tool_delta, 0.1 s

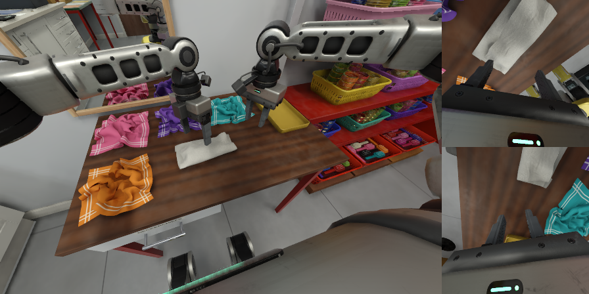R 108 303 368, -1 100 0, -75 -1 66, 40. L -74 319 315, 5 99 -15, 75 -14 -65, 84. Base. Head -17 50. Camera 1160, 0 77 64, 100 0 0

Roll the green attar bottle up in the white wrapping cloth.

R497492502493496518504 L500505506505502518505 B500500500
